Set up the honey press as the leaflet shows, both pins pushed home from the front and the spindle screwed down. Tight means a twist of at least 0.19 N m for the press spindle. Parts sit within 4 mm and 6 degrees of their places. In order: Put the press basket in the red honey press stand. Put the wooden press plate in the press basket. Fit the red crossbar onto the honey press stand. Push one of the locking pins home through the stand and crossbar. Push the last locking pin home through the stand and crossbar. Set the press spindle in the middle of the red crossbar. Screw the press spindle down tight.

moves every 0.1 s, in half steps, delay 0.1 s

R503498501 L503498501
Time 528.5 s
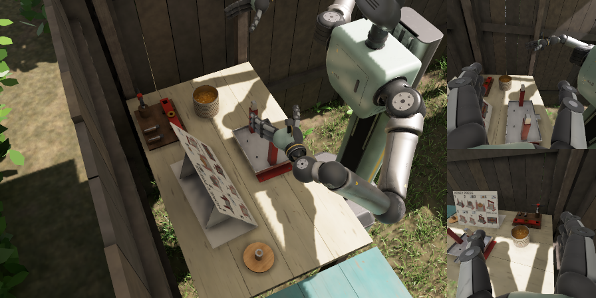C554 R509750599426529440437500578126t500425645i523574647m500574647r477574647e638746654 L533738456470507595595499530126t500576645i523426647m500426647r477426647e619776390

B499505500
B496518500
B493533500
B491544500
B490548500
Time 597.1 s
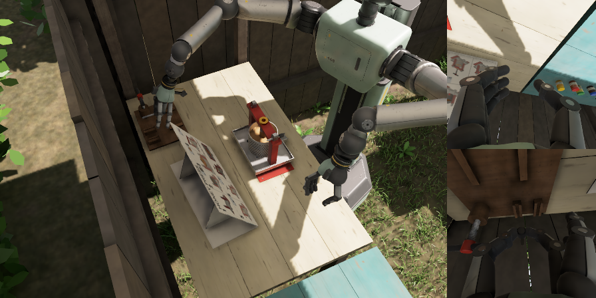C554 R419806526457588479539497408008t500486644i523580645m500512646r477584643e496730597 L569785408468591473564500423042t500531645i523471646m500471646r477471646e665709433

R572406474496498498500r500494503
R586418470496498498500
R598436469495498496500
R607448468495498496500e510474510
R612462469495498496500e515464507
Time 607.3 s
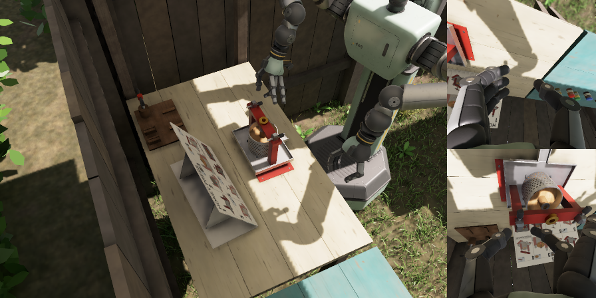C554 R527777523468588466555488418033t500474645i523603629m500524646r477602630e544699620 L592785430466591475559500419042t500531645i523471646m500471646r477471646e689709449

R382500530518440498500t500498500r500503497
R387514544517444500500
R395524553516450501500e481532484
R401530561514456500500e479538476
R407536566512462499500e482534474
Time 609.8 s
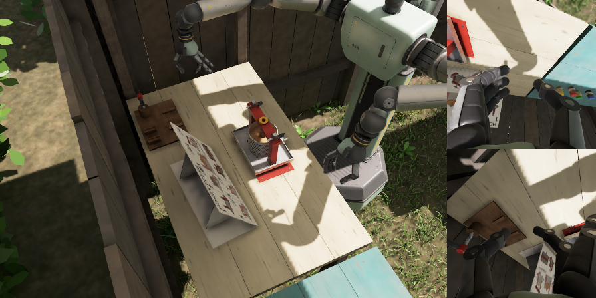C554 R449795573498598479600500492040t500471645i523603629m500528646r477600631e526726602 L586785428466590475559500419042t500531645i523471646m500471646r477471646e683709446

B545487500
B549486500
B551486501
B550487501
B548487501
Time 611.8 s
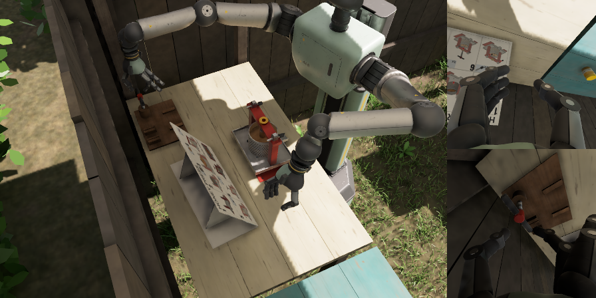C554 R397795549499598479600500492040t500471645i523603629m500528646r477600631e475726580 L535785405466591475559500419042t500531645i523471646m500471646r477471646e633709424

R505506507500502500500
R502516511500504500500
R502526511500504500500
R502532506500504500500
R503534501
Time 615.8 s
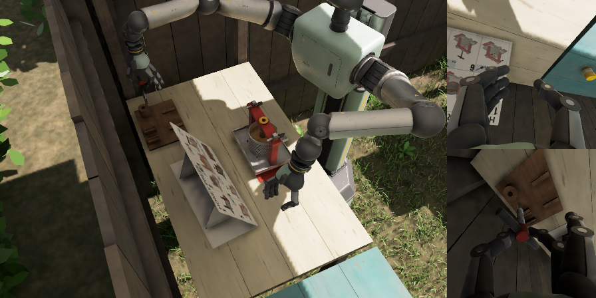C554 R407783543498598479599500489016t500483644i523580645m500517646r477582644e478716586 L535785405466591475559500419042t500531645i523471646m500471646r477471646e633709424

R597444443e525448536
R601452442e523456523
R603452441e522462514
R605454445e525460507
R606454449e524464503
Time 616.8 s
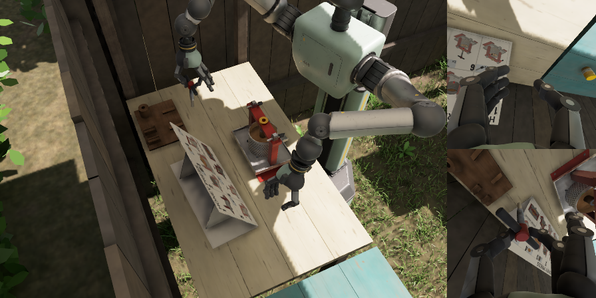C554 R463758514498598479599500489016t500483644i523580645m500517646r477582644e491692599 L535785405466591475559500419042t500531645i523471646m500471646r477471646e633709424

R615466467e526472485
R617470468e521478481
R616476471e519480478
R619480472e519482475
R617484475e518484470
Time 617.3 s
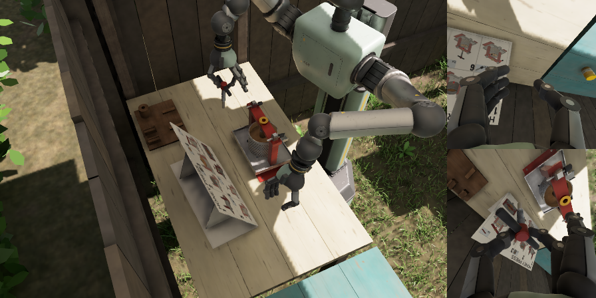C554 R495750504498598479599500490016t500483644i523580645m500517646r477582644e499684596 L535785404466591475559500419042t500531645i523471646m500471646r477471646e633709424

R613490478e517484469
R600494480
R581498483
R564504487
R554512490
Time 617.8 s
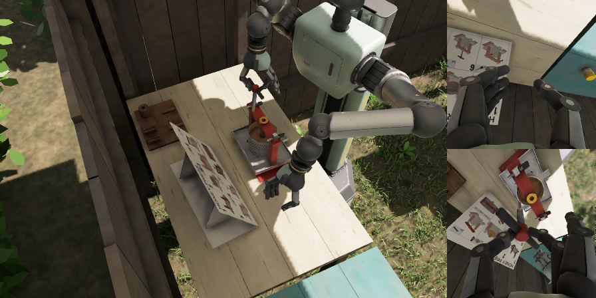C554 R522749498498598479599500490016t500483644i523580645m500517646r477582644e504680588 L535785404466591475559500419042t500531645i523471646m500471646r477471646e633709424

R544520494
R528524498
R514522500
R506512501
hold
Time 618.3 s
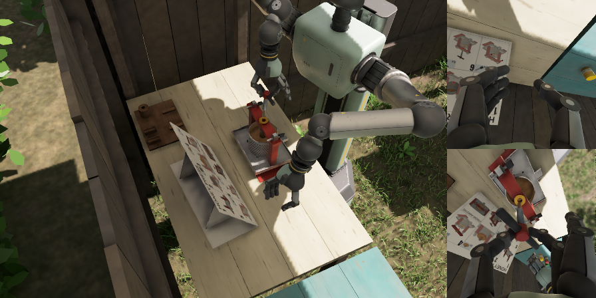C554 R530755496499598479599499490016t500483644i523580645m500517646r477582644e503681582 L535785404466591475559500419042t500531645i523471646m500471646r477471646e633709424

R501498504
hold
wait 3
R499498503
R496500505
hold
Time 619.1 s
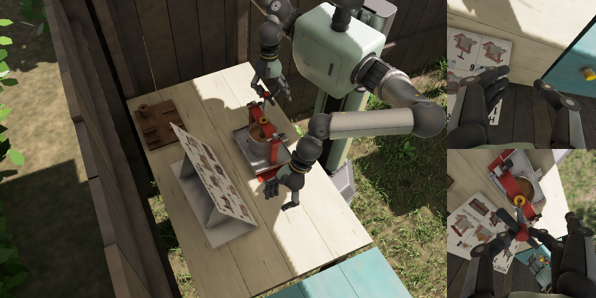C554 R530755496499598479599499490016t500483644i523580645m500517646r477582644e503681582 L535785404466591475559500419042t500531645i523471646m500471646r477471646e633709424

hold
hold
R499502503501502497500
R497508502501506494500
R497514502501506494500
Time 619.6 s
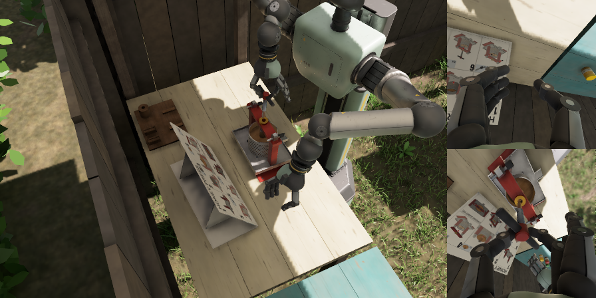C554 R529756496500598480599498489016t500483644i523580645m500517646r477582644e502682582 L535785404466591475559500419042t500531645i523471646m500471646r477471646e633709424

R499516503499504496500
R501520504e493508497
R501524504
R502534503
R501542504
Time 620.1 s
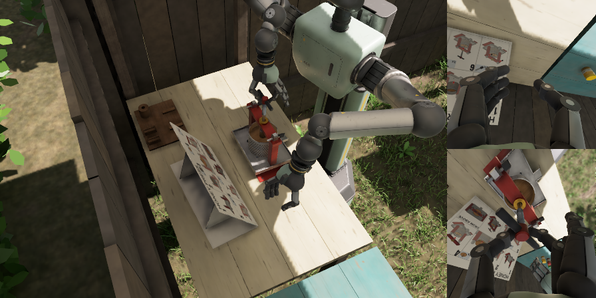C554 R529763496502598480599495486016t500483644i523580645m500517646r477582644e500685582 L535785404466591475559500419042t500531645i523471646m500471646r477471646e633709424

R499542503
R499536503t500524489m500464479
R502520503t500508497m500486495
R502502503t500499500m500500501
hold
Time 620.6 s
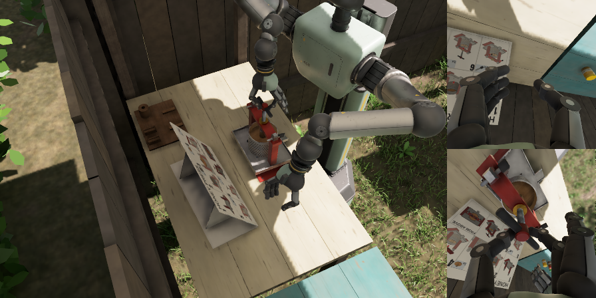C554 R529771496502598479599495486018t500482644i523580645m500518646r477582644e496689579 L535785405466591475559500419042t500531645i523471646m500471646r477471646e633709424

Rm500500499
R499500503t500499500m500500499
Rt500497500m500502499
Rt500492500i500508496m500506500r500507496
R499498503500502500500t500489500i500513493m500511500r500512493
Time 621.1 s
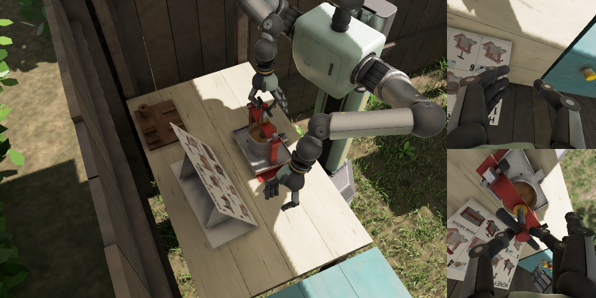C554 R529772496502598480599495486024t500479644i523580645m500521646r477582644e496689579 L535785404466591475559500419042t500531645i523471646m500471646r477471646e633709424

R499498506503502491500t500487501i500512493m500512501r500512492
R498496508507506478500t500487501i500513490m500512501r500509493
R496494508508516470500t500487500m500511500r500508494e473526514
R492492506509526464500t500487500i500509493m500511500r500508493e469532519
R491490504505536465500t500487500m500511500
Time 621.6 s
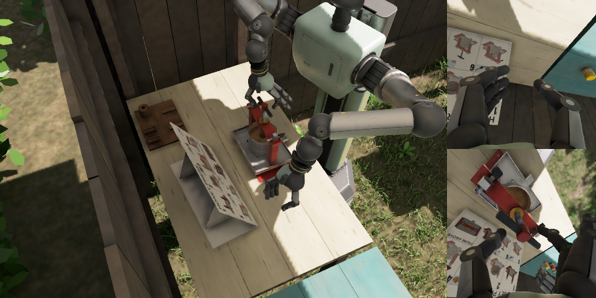C554 R528771497517597484595479477058t500462645i523598633m500538647r477599633e492692581 L535785404466591475559500419042t500531645i523471646m500471646r477471646e633709424

R491490501503542469500t500488500i500503497m500511500
R501488497501538477500r500502498
R509488492500526486500t500495500i500501499r500502498
R510492493499514491500
hold
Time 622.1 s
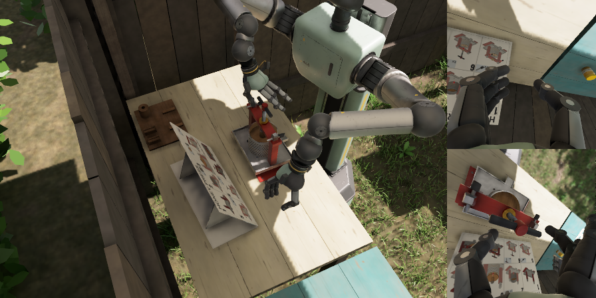C554 R528768496533592478576460449083t500449645i523602629m500550647r477597634e485701587 L535785405466591475559500419042t500531645i523471646m500471646r477471646e633709424

Rr500502498
hold
R503498505500502500500r500503497
R516494516500510500500
R531492524500520500500r500505496
R556494522500530500500e502494511
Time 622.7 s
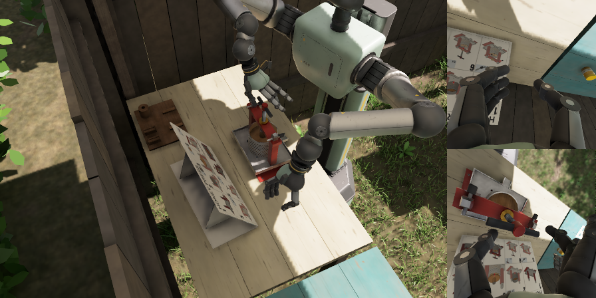C554 R530767496533591476574459446084t500448645i523603629m500550647r477595636e484702588 L535785404466591475559500419042t500531645i523471646m500471646r477471646e633709424

R577498505500538500500
R579498456498542501500r500504496
R559500406500544500500r500503497
R498502385500546500500r500504497e535484403
R431502397500546500500t500502500r500503498e520496445
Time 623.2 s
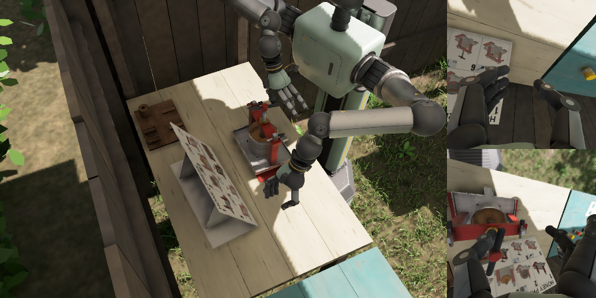C554 R546767489522591466550460424086t500446645i523603629m500550647r477599632e489698576 L535785405466591475559500419042t500531645i523471646m500471646r477471646e633709424

R383498454497544499500r500503497e493508505
R372500525497540499500t500502500e472516558
R412498587498532501500r500502498e467514593
R475500619498524501500e478508598
R553500597498514501500t500499500e496494558
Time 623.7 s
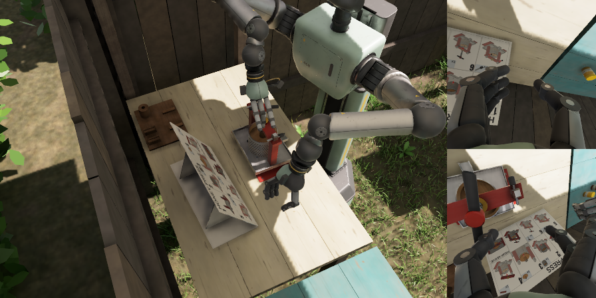C554 R521768483509591460518460410082t500450645i523603629m500550647r477600632e487699581 L535785404466591475559500419042t500531645i523471646m500471646r477471646e633709424

R606500551t500498500e518476495
R611502477r500503497e533468424
R583502416t500498500e543474386
R517502391e531496401
R451502400e508514441
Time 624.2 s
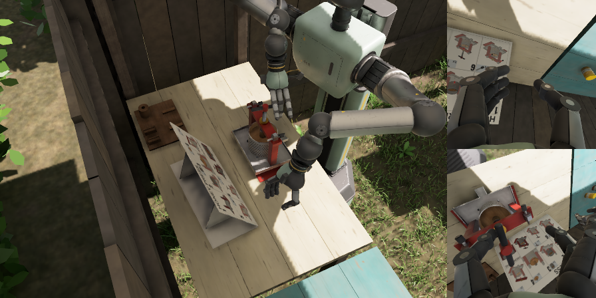C554 R542768487505591460512459410085t500447645i523603629m500550647r477601631e493693575 L535785405466591475559500420042t500531645i523471646m500471646r477471646e633709424

R401498459e481522504
R385498523t500502500e462526558
R421498586e461522595
R477500618e472514607
R550500601e494500562
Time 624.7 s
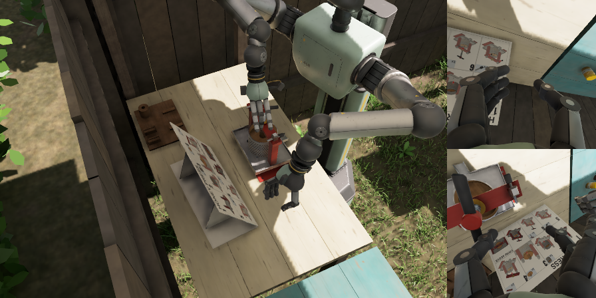C554 R521768482506591460512459409083t500449645i523603629m500550647r477601631e488698581 L535785404466591475559500419042t500531645i523471646m500471646r477471646e633709424

R602500556e514480500
R611502484t500499500e532468430
R589502422e543472386
R524502391t500499500e532494398
R457502396e512514433
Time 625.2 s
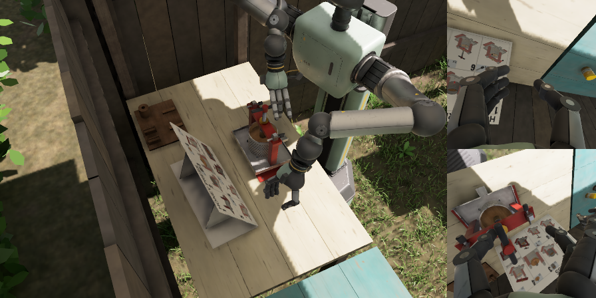C554 R541769488505591460513459410085t500447645i523603629m500550647r477601631e493693576 L535785405466591475559500420042t500531645i523471646m500471646r477471646e633709424

R403500450t500501500e483524497
R384498515e464524554
R415498581t500501500
R471500617
R545500605
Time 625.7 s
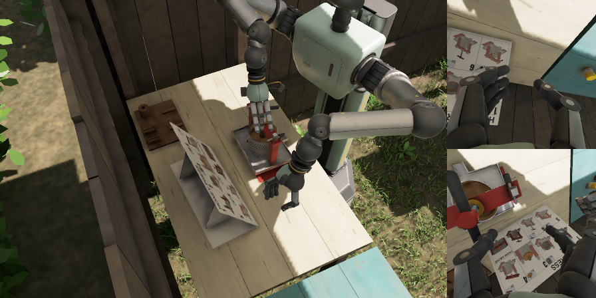C554 R521769481506591460512459409084t500448645i523603629m500550647r477601631e488698580 L535785404466591475559500419042t500531645i523471646m500471646r477471646e633709424

R600500564e514478510
R612502491e535462437
R591502428t500499500e545468389
R531502394e534492394
R466502390e515512427
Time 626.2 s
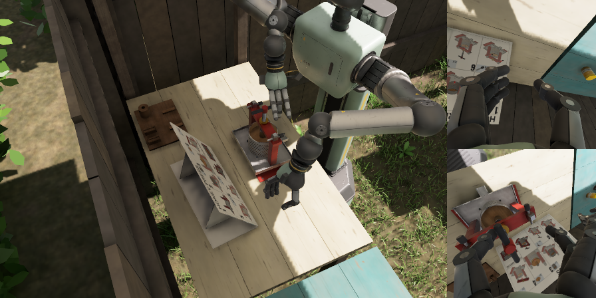C554 R541770489505591460513459410085t500447645i523603629m500550647r477601631e493692577 L535785405466591475559500420042t500531645i523471646m500471646r477471646e633709424

R412500439
R392498502
R410498552t500501500
R448500580t500501500e472512580
R487500580
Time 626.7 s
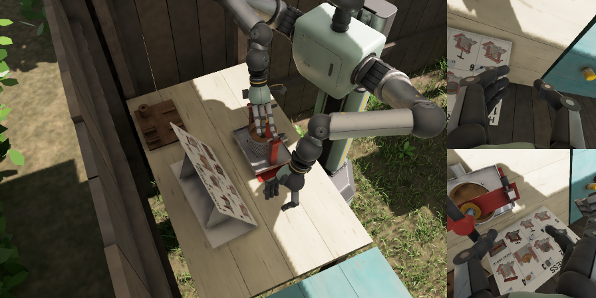C554 R522770478506591460512459409084t500448645i523603629m500550647r477601631e489697577 L535785404466591475559500419042t500531645i523471646m500471646r477471646e632709424

R515500565
R527500547t500499500
R528500534
R527500525t500496500
R524500517t500494500
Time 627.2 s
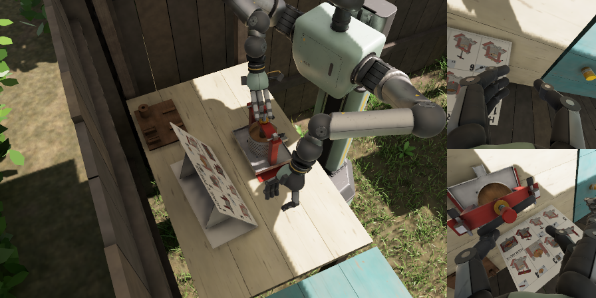C554 R523771493505591459513459410080t500452645i523603629m500550647r477601631e487698590 L535785404466591475559500419042t500531645i523471646m500471646r477471646e633709424

R519500514t500492499
Rt500490499
Rt500489499
R517498510t500487498
R516498509t500486498
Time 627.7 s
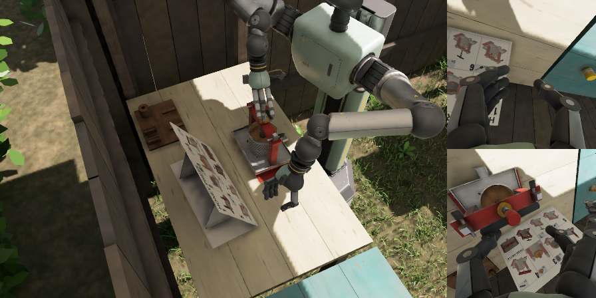C554 R524771494505591459514458410078t500454646i523603629m500550647r477601631e487698591 L535786404466591475559500419042t500531645i523471646m500471646r477471646e633709424

R503500501t500485498
R492500491t500484498
R480496485t500486498e503500486
R474488479502504499500
R477462484t500498499
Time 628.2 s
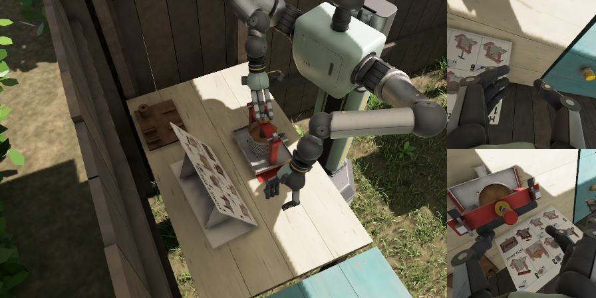C554 R523770492506591459513459410091t500441644i523603629m500550647r477601631e487698589 L536785405466591475559500419042t500531645i523471646m500471646r477471646e633709424

R481434494t500506501
R479412505t500508502
R474404511t500507502e523468523
R463406513t500505501e525468522
R456420513e521476517
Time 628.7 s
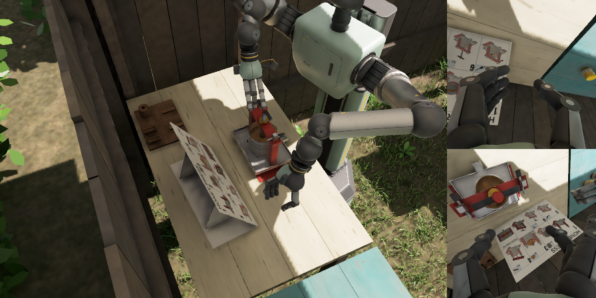C554 R516752491506591460512459409087t500445645i523603629m500550647r477601631e491692593 L535785404466591475559500419042t500531645i523471646m500471646r477471646e633709424

R458442510
R467464505
R483482504
hold
hold
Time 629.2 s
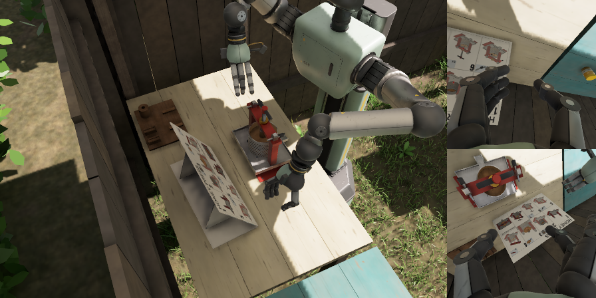C554 R506738493506591460512459410084t500448645i523603629m500550647r477601631e495688596 L535785404466591475559500419042t500531645i523471646m500471646r477471646e633709424

hold
hold
hold
hold
hold
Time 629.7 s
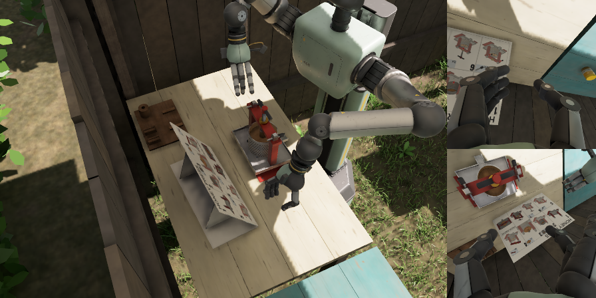C554 R506738493505591460512459409084t500448645i523603629m500550647r477601631e495688596 L535785404466591475559500419042t500531645i523471646m500471646r477471646e633709424

hold
hold
hold
hold
hold
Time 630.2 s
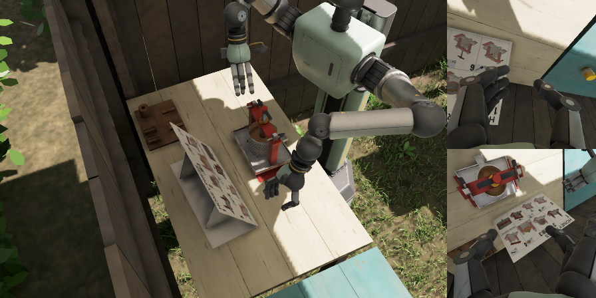C554 R506738493505591460512459409084t500448645i523603629m500550647r477601631e495688596 L535785404466591475559500419042t500531645i523471646m500471646r477471646e633709424

done
